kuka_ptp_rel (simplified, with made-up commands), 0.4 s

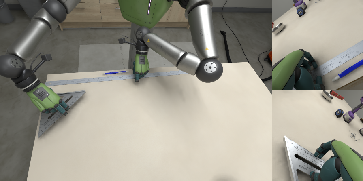R joints 68 12 -55 45 85 -75 -57, 678 -52 40, -3 -1 -100, 17 99 -2, 42, tips 14 18 124, 23 74 125, 7 77 126, -10 43 57, -22 41 52. L joints 66 37 -105 140 27 -112 141, 343 134 -4, 7 -9 -99, -79 -61 0, 13, tips 17 -27 107, 17 -65 108, 6 -45 63, -10 -42 56, -22 -42 51. Camera 758 295 604, -48 -16 -86, -47 88 10

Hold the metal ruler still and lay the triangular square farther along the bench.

R: PTP_REL {A1 0.21, A2 -3.33, A3 0.37, A4 -7.60, A5 -0.09, A6 1.47, A7 -4.79}
R: GRIP(27.7)
L: PTP_REL {A1 -0.01, A2 -0.07, A3 0.05, A4 -0.10, A5 0.06, A6 0.03, A7 -0.03}
L: GRIP(0.0)
